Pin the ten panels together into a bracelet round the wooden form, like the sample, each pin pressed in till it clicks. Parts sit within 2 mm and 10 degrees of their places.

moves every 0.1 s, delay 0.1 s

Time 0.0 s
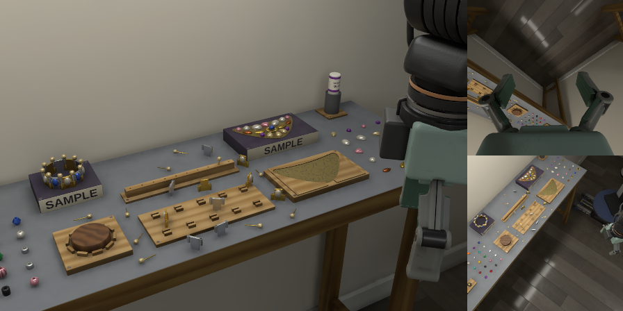C529 R542578350500600500477500403096e562526363

hold
R501500499
R501500497 B501498500
R502500495 B503496500
R504500493 B505495500
R504500491 B506493500
R506500488 B507491500
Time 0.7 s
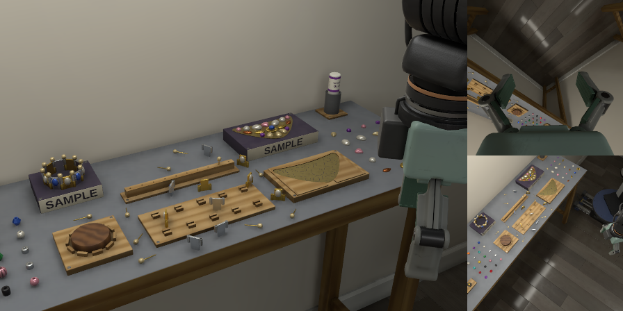C529 R541578350500600500477500403096e562526364

R507499487 B509490500
R507500485 B509490500
R508501484 B509489500
R510499484 B510488500
R509500483 B511488500
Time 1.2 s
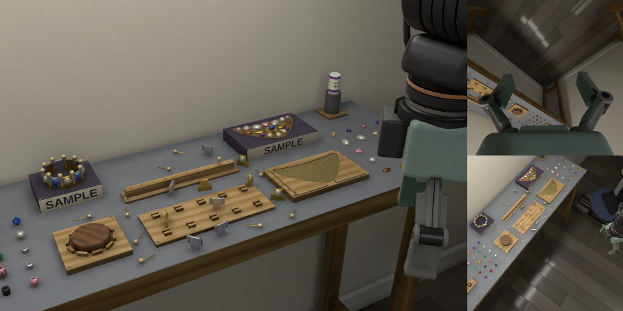C529 R541577351500600500477500403096e561526365

R509500483 B510488500
R509500482 B509489500
R509500484 B509490500
R507501485 B508490500
R507500487 B508491500
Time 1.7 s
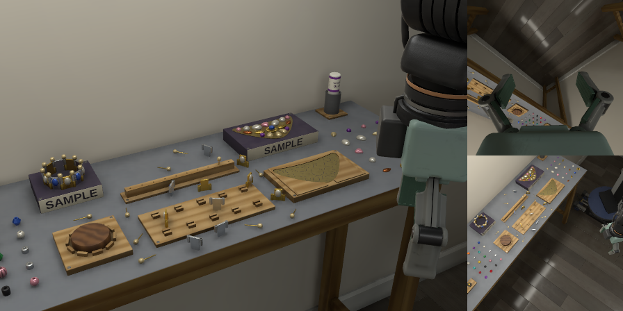C529 R541578351500600500477500403096e561526366

R507499489 B507493500
R504501490 B505494500
R504500493 B503496500
B502498500
hold
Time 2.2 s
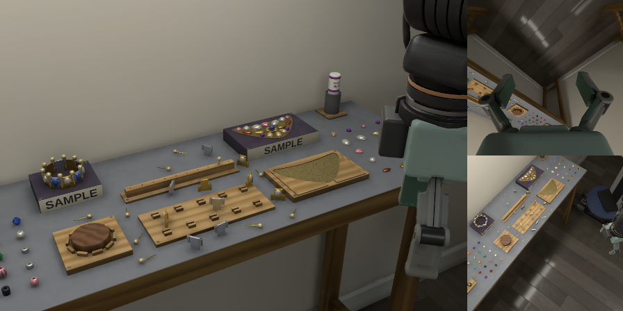C529 R541577351500600500477500403096e561526366

R499500500 B500499501
R498500502500501500500 B500499503
R496500505 B501499505
R494501507500502500500 B502498507
R493500510500502500500 B503497509
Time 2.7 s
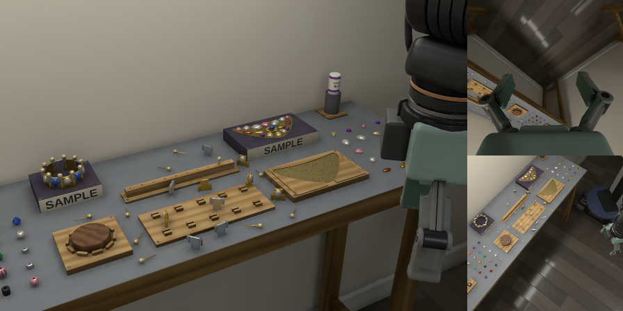C529 R542578350500600500478500403096e561526365

R491499512500502500500 B503497510
R488500514500503500500 B502497512
R487500515500503500500 B503496513
R486500517500504500500 B504496515
R483500519500504500500 B504495516
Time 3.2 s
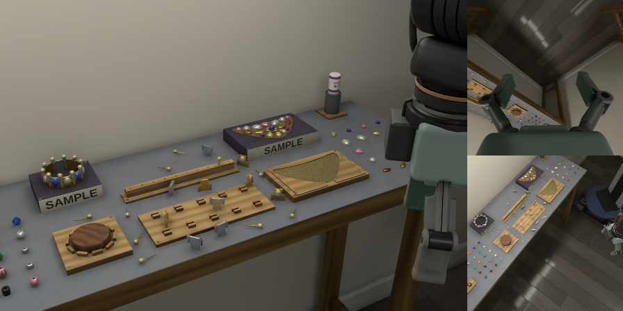C529 R542577349500600500478500402096e561526365

R483500520500504500500 B504494518
R482499523500505500500 B504494519
R480500524500505500500 B504494520
R479500524500505500500 B505494521
R479500525500505500500 B505493522
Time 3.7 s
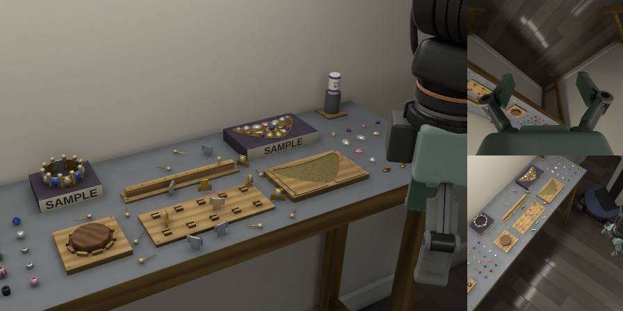C529 R543577349500600500478500402096e561526364

R477501526500506500500 B504492522
R477500527500506500500 B505492523
R475500528500506500500 B505493524
R474501528500506500500 B504492524
R475499528500506500500 B504492524
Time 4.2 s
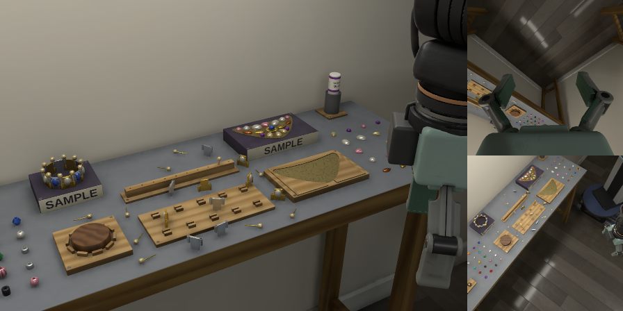C529 R543578348500600500479500402096e561526365

R475499528500506500500 B505492524
R472501528500506500500 B505491525
R474500528500506500500 B504491525
R474499529500506501500 B504491524
R474500526500506501500 B504492523
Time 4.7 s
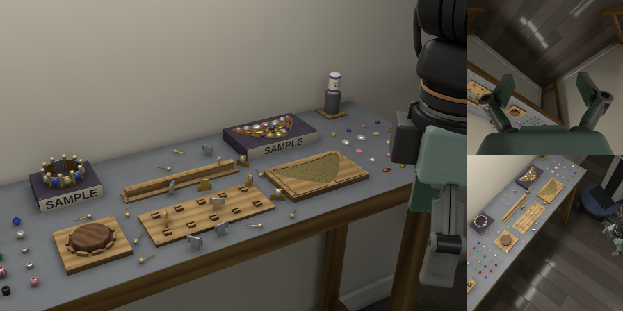C529 R544577348500600500479500402096e561526365

R474501526500506500500 B503492523
R475500525500506500500 B503492522
R476500525501506500500 B503492522
R475501523501505500500 B502493521
R478499522500505500500 B502493520
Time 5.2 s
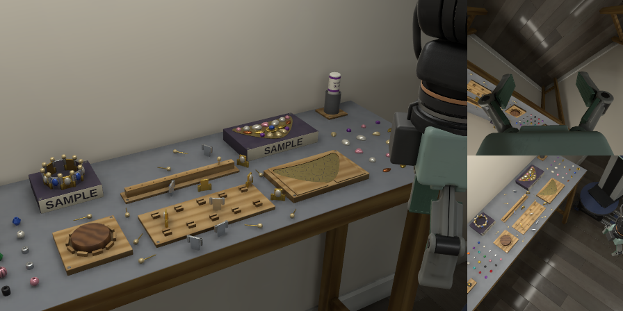C529 R544578348500600500479500402096e561526365

R479500521500505500500 B502493518
R479500521500504500500 B502494517
R480500521500504500500 B501497516
R481500520500504500500 B500499514
R482500519 B500500513
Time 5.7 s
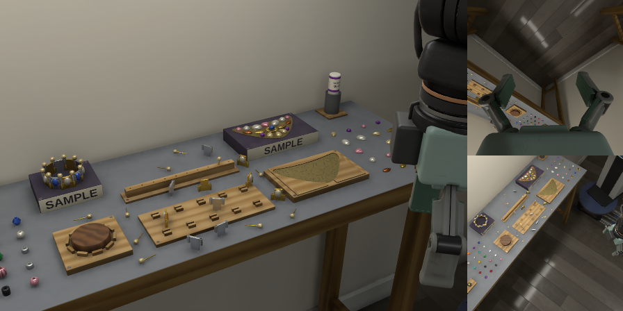C529 R544577348500600500479500402096e561526365

R483500518500503500500 B500500511
R485500516 B500500509
R489500513500502500500 B500500508
R491500510500502500500 B500500507
R493500507 B500500505
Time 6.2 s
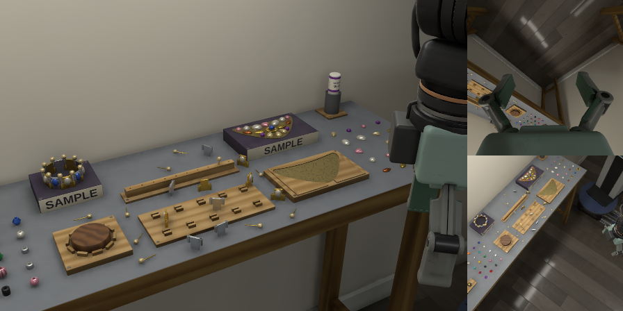C529 R544577348500600500479500402096e561526365

R495500505
hold
hold
hold
R496504516500501500500
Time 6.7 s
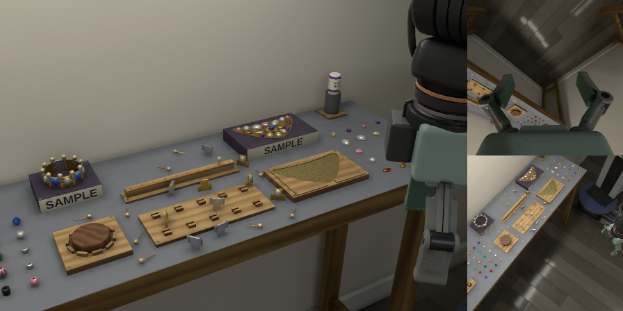C529 R543577349500600500478500402096e560526366

R491508534500503500500
R485512554500505500500
R482514564500506500500
R481516569500506500500
R481517572500506500500
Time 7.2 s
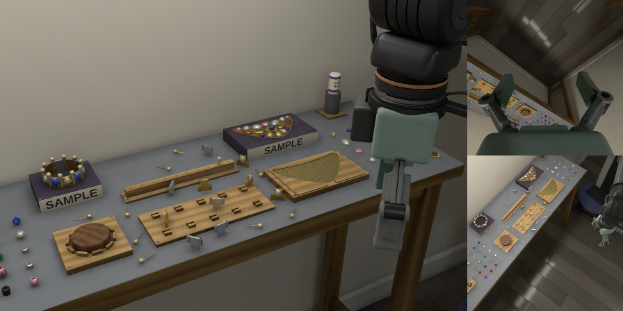C529 R537582369500600500472500404096e556531385

R480517572500506500500
R480516572500506500500
R480516572501506500500
R481516572501506500500
R481516572501506501500
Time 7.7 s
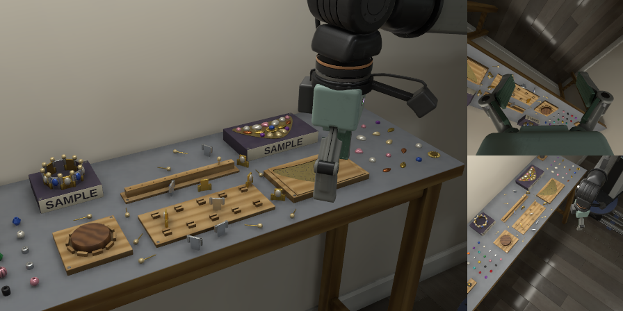C529 R529589400501600500464500407096e550537413

R481517571500506501500
R481517571500506500500
R481516570500506500500
R483513561501506500500
R487511549
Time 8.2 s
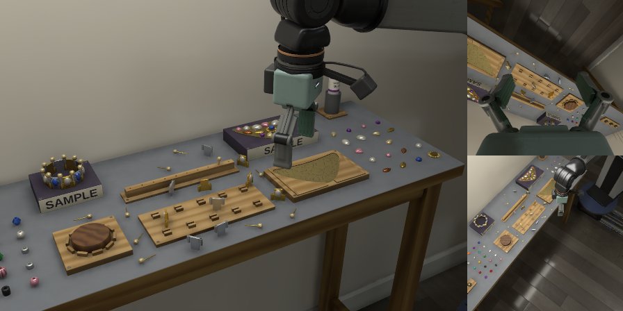C529 R521596430500600499456500410096e544543439

R492507530501503500500
hold
hold
hold
hold
R500507507502509500500
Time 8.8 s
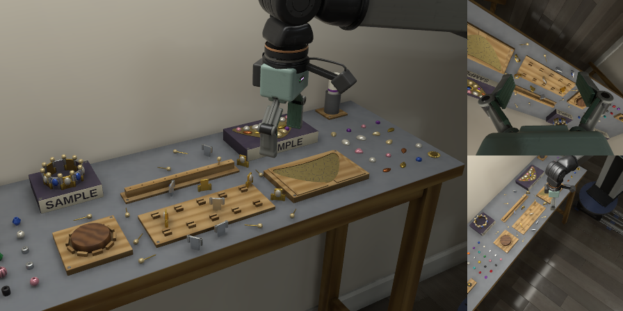C529 R519598437500600500453500412096e542545446

R501514514504519500500
R502521522506530501500
R503525526508537501460
R503527528509541502460
R503529529509542503460
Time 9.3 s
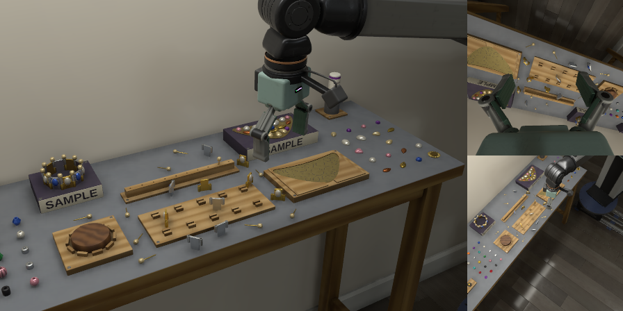C529 R519605444501600507426506433095e542552449

R503532530509541504460
R504534530510541505460
R504540530510541506475
R503544529510540506500
R502545523508532506500
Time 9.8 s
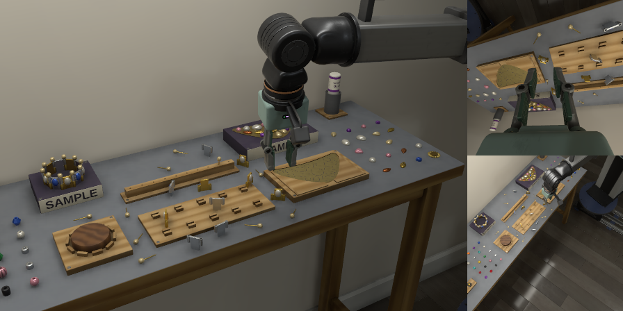C529 R521620457503598520401505489024e543567454

R501541516506522504500
R501528508
hold
R500504501500501501500
hold
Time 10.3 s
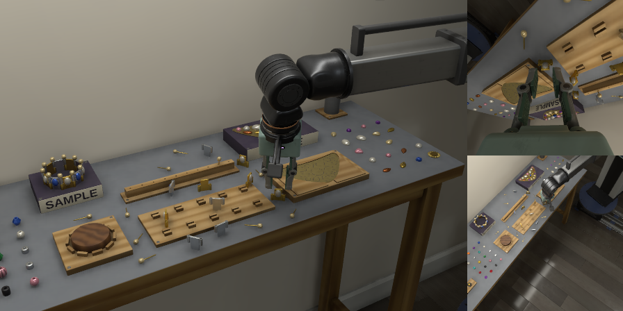C529 R521633462504597526401501514024e543577455

hold
hold
R500503500
R500506500500499500500
R500511500
R500514500
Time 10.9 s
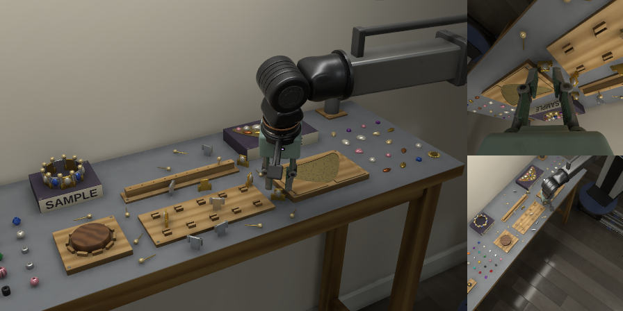C529 R521634462504597525401500514024e543578455

R500511500
hold
hold
R500500500500500500485
hold
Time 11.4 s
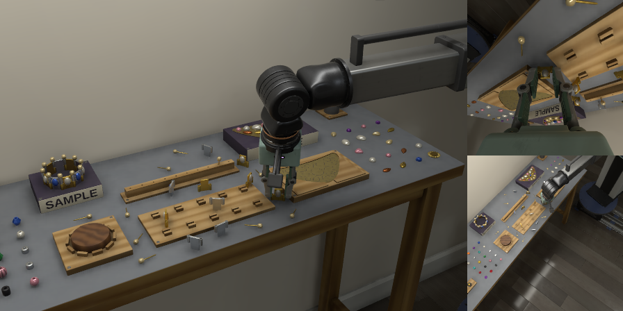C529 R521637462504597525401500513024e543581455

hold
hold
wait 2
R500492500
R497482498500498500500
R483471493498487499500
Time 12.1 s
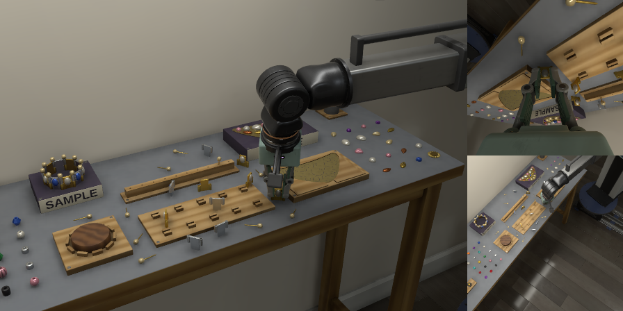C529 R521636462504597525401500513014e543579455

R467466486496475498500
R452470480495465497500
R445476477494460497500
R442485475494458498500
R441489475495457499500
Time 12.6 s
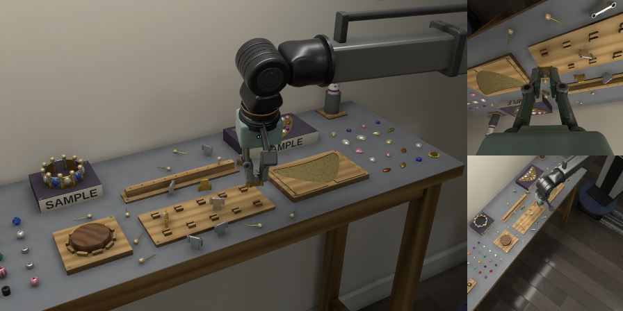C529 R505624456498598520404503472014e529568451

R442493475496457501500
R442496475497456502500
R442498475497456502500
R441500475498456503500
R441502476499456504500
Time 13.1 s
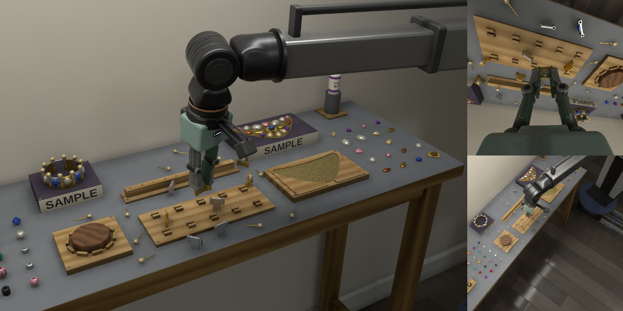C529 R481621445488599509439500421014e510566446

R441505476500457505500
R441508475501457506500
R442512475502458507500
R451517479502464506500
R463520485502473505500
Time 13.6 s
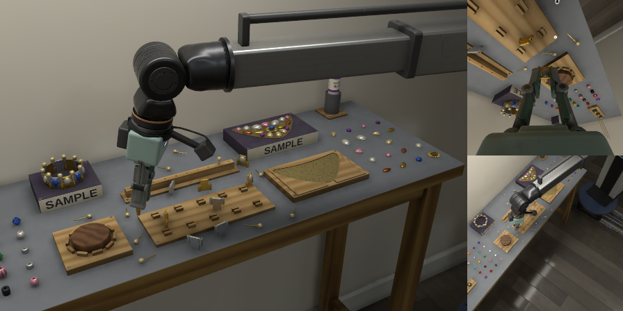C529 R456625435478597499497498400014e491570442

R478516491501484503500
hold
hold
hold
hold
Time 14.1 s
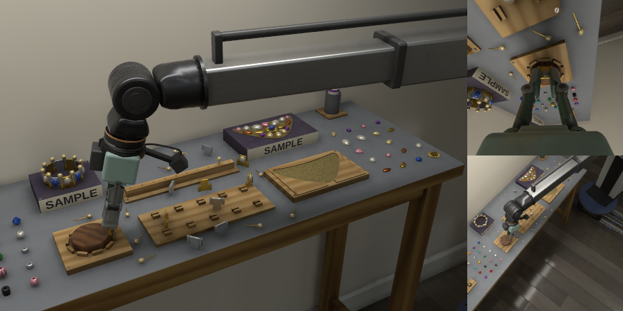C529 R448630431475597496516500401014e487574441

R501501501500499500500
R501503501
R501506501
R500509500
R500511500
R500510500
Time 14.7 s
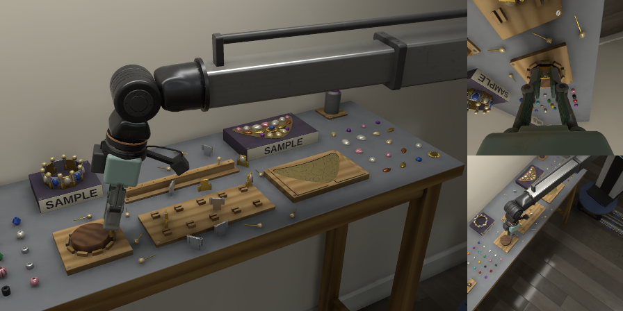C529 R448632432475597496517500402014e487577441

R500507500
hold
hold
hold
R500500500500500500510
R500500500500500500506
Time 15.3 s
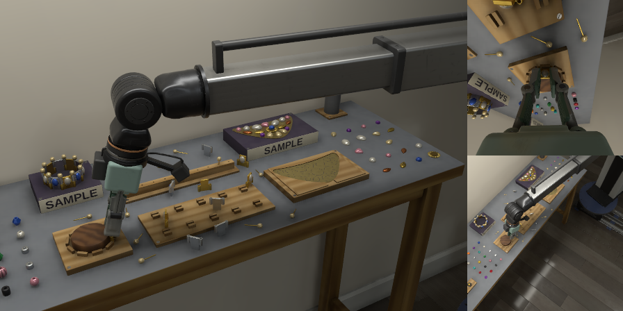C529 R448634432475597495517500401014e487578441

hold
hold
hold
hold
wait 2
R502491501500500501500
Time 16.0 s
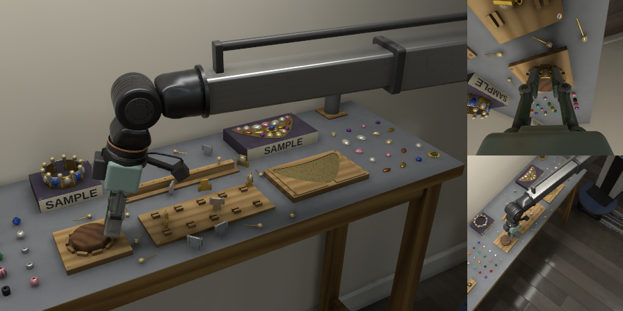C529 R448634432475597495517500401021e487578441

R507484504500501504500
R522483513499504513500
R538489522498507523503
R549499530497508531500
R551504530496507532500
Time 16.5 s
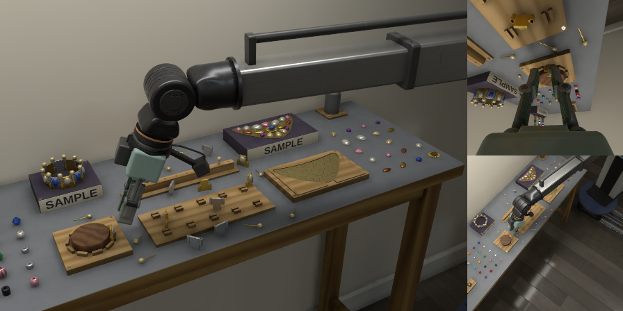C529 R458629438454589496511501401023e508578447

R537505522496504524500
hold
hold
hold
R500501500
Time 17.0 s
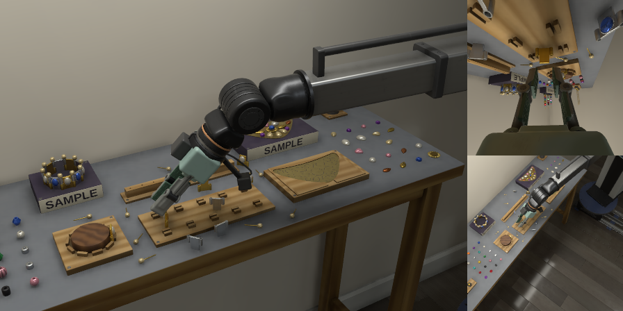C529 R468631443437577495507500400024e528585453

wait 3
R500503500
R500506500501499501500
R500511500
R500513500
R500510500
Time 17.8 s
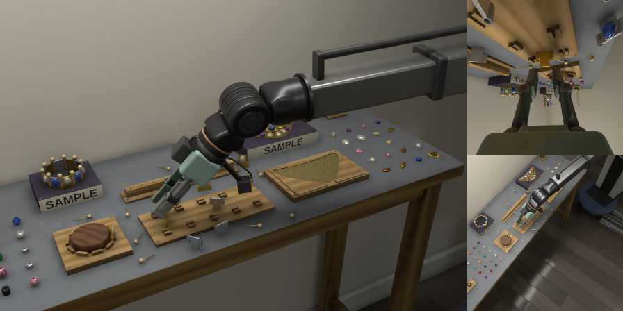C529 R468633443436577495508500400024e528588453

hold
hold
R501501500500500500486
hold
hold
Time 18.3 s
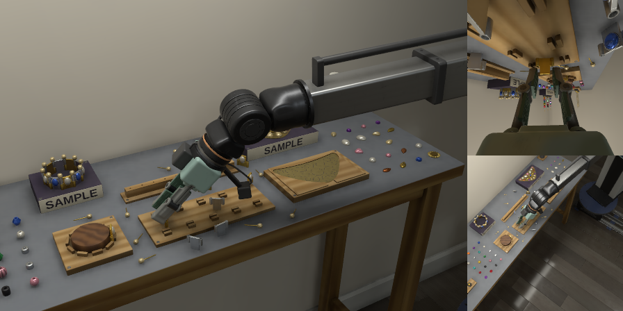C529 R468635443436577495508501400015e528589453

R500500500
hold
R500500500500500500495
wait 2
R500493500
R496485499500501500500
R480476496500507498500
R461473491499515497500
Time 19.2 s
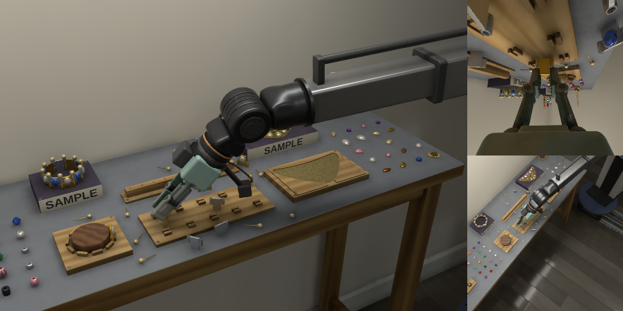C529 R467632443436577496507501400014e527586452

R444477487500522497500
R436485485500526498500
R432493484501528500500
R433501485501528502500
R444510487501524503500
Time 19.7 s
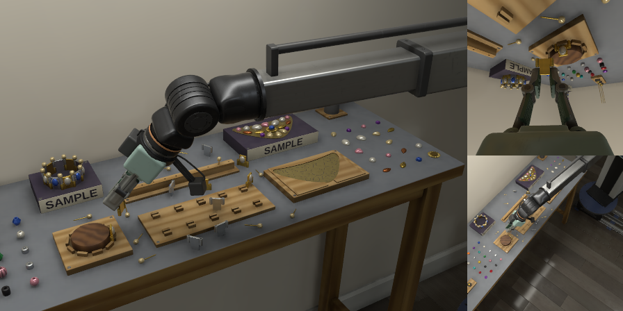C529 R443625438441579516474500403014e498580435

R459515490501518503500
R477512494
R489506498500505502500
hold
R500500500
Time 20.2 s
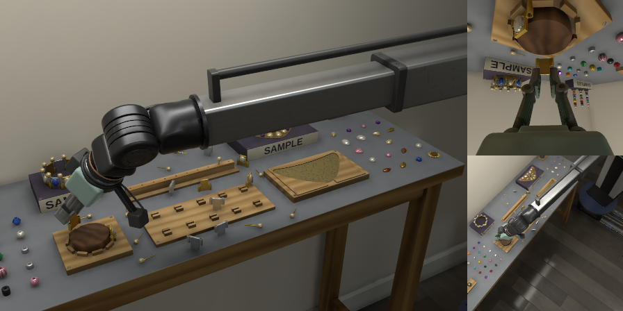C529 R430629435443577529455500411014e486584426

hold
hold
R500502500500500499500
R500504500500500498500
R499507500
R500510500
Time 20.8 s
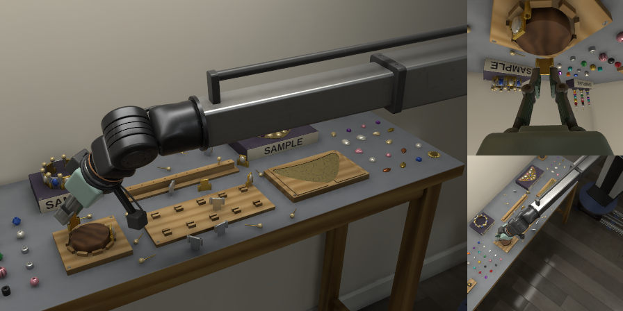C529 R430630435443577529455500411014e485585426

R500511500
R500511500
hold
R500505500
hold
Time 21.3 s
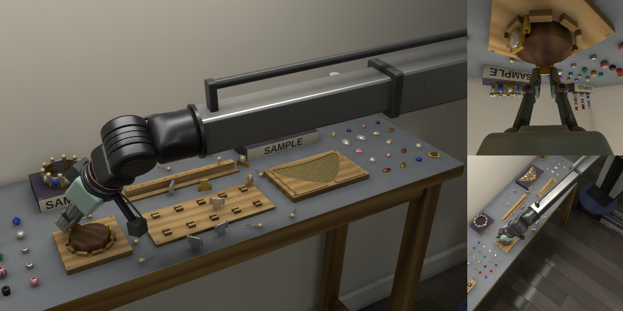C529 R430634435444577529455501411014e485588426

hold
R500500500500500500510
R500500500500500500507
hold
hold
hold
